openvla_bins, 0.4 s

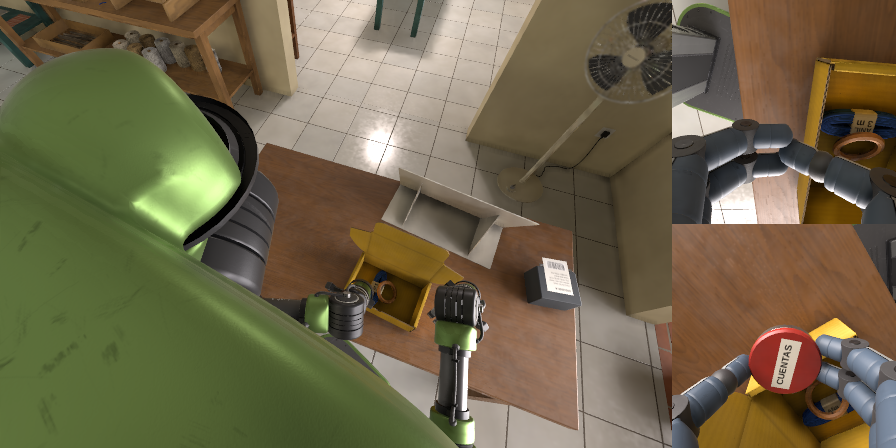R 302 237 783, 1 49 87, -81 51 -28, 45, tips 0 -31 145, 12 32 147, -12 30 146. L 54 239 798, 0 48 87, 46 -78 43, 0, tips 0 6 129, 12 -3 130, -12 -3 131. Base. Camera 1725, 0 -48 -88

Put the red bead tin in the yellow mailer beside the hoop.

85 118 146 127 98 73 62 128 128 128 128 128 128 128 128 128 128 128 128 128 128 128 0 128 128 128 128 128 128 128 128 128 128 128 128
